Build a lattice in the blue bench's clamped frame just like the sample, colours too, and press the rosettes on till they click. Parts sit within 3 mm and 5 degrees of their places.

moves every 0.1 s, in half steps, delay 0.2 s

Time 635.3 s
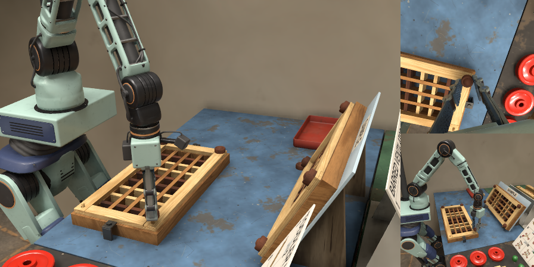C523 R465644486500600499508499400032e432503526

R499508502
R499508502
R500510500
R500510500
R500508500
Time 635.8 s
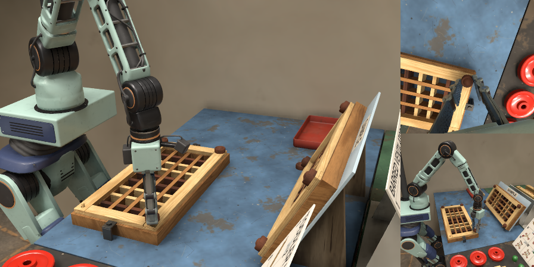C523 R465647487500600500508500400032e433504525

R500506500500500500512
hold
hold
hold
R500498500
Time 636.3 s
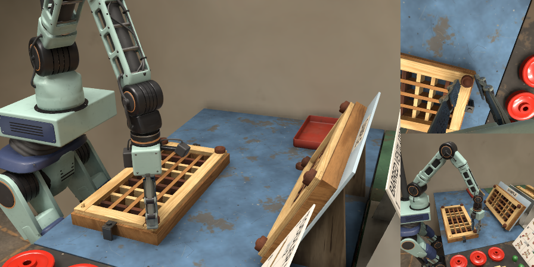C523 R465648487500600500508500400044e433505525

R500484500
R499470506
R498474521
R498490535
R499502529
R498508517
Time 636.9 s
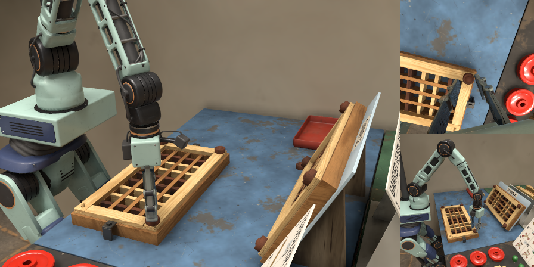C523 R465643491500600499508499400044e431501529

R498514508
R498518504
R501522503
R500524504
R499522506
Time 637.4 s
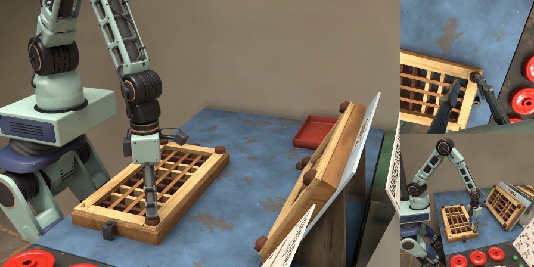C523 R465644493501600498508498400044e432501530

R500518509
R499504511
R499490506
R502488483
R505494460
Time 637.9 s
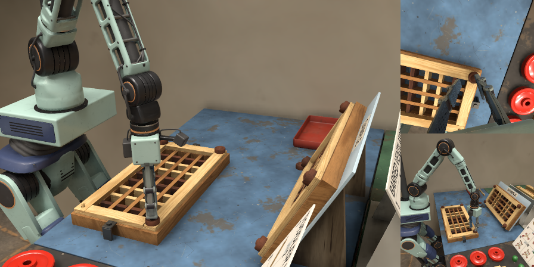C523 R465644493500600498508498400044e432501530

R501512467
R501524485
R500522496
R501514498
R501506498498500499500
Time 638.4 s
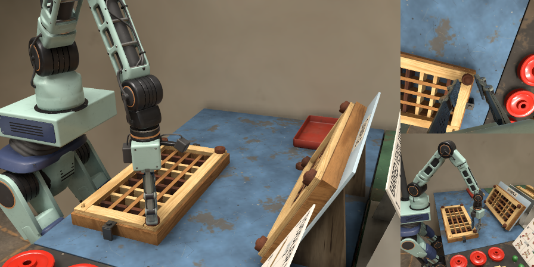C523 R465646487500600500508500400044e433505525

hold
hold
R500500500500500500460
R500500500500500500460
R500500500500500500460
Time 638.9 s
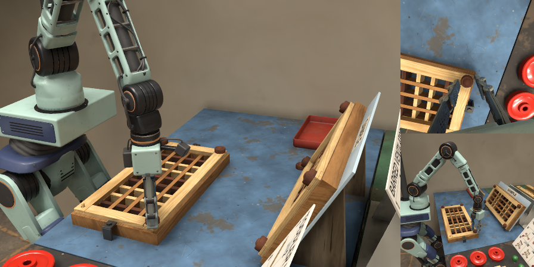C523 R465648486500600499508499400044e433505525

R500500500500500500466
hold
hold
hold
R501496498
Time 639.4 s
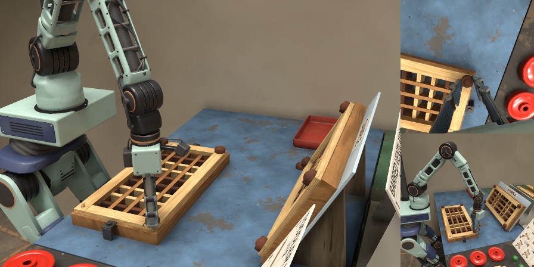C523 R465648487500600500508500400032e433505525

hold
R501494498
hold
hold
R499498497
R499500497500500500512
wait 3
R501498503
R503486506
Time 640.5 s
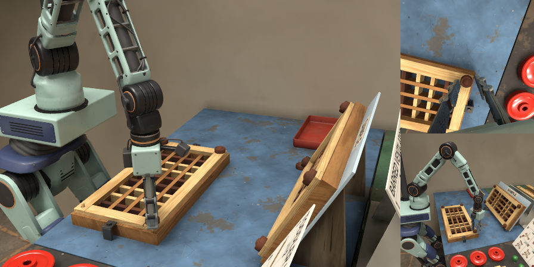C523 R465647486500600499508499400044e433505524

R509474514
R528474537
R548484559500500500500
R563492569500502500500
R571498571500508500500
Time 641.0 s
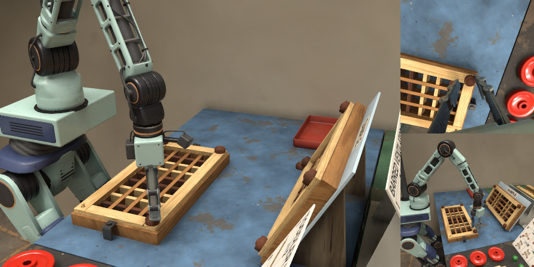C523 R470643492500600499508499400044e434502531

R573500567500520500500
R575500564500532500500
R578500563500536500500e549512548
R580502567501536498500e550514551
R582500568501534498500e548516547
